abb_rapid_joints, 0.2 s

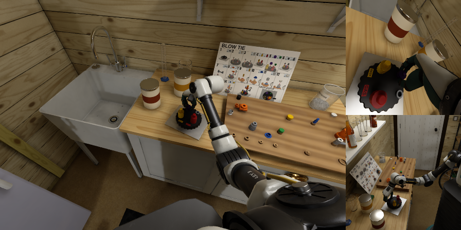R joints 28 18 87 29 -80 -17, 571 -317 972, -1 0 -100, 95 31 -1, 22, tips 14 29 123, 23 65 125, 6 65 125, -10 43 56, -22 42 51. Torso joints 447. Base. Head -21 48. Camera 67 -34 1548, 62 -24 -75, -36 -93 0
MoveAbsJ [28.3,18.1,87.0,28.8,-80.4,-17.4], vmax, fine, tool0;
g_MoveTo 21.5;
Set_thumb [13.9,28.6,123.5];
Set_index [23.4,65.4,125.0];
Set_middle [5.9,64.9,125.3];
Set_ring [-10.1,43.3,55.9];
Set_little [-21.9,41.8,50.7];
Set_torso [447.3];
Set_base [0.0,0.0,0.0];
Set_head [-21.0,48.1];

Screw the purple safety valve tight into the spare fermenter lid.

MoveAbsJ [26.2,9.9,89.2,2.6,-78.8,10.4], vmax, fine, tool0;
g_MoveTo 6.8;
Set_thumb [16.2,41.0,120.3];
Set_index [22.3,58.5,122.9];
Set_middle [5.7,56.0,122.1];
Set_ring [-10.0,43.0,55.8];
Set_little [-21.4,41.4,50.6];
Set_base [-0.1,-0.1,0.0];
